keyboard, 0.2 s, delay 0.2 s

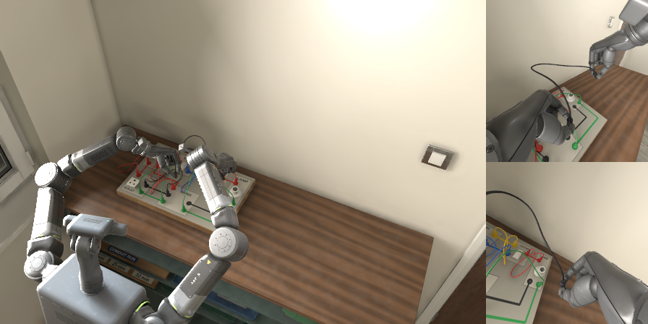R -55 1261 1095, 7 100 0, 61 -5 79, 2, tips 14 34 125, 18 56 126, 7 46 63, -11 43 56, -22 42 51. L -238 1289 1128, 39 79 -47, -78 1 -63, 0, tips 16 -37 124, 16 -59 125, 7 -45 63, -10 -43 56, -22 -42 51. Base. Camera 2364, 1 74 68, 100 -2 0

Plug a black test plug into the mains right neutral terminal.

R> f14 w9 i3 e7 j2 x2 L> d2 f7 w11 e2
